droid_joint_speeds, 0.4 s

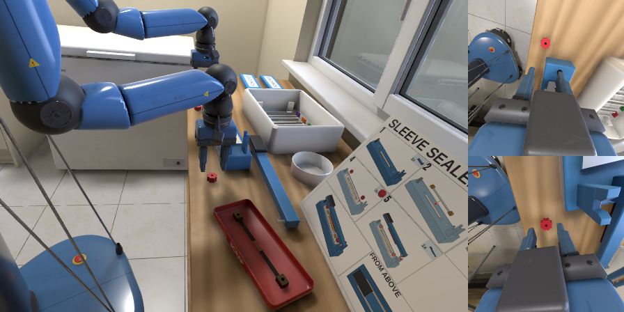R joints -4 0 96 0 -96 -67, 438 -191 834, 0 0 -100, 94 -33 0, 44. L joints -3 29 67 0 -96 74, 610 187 900, 0 0 -100, 95 -33 0, 44. Torso joints 759. Base. Camera 114 -689 1255, 52 66 -54, 83 -55 11

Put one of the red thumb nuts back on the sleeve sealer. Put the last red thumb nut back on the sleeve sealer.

[0.00, 0.00, 0.00, 0.00, 0.00, 0.00, 0.53, 0.17, 0.08, -0.56, 0.00, 0.48, -0.17, 0.53, 0.000, 0.000, 0.000, 0.000]
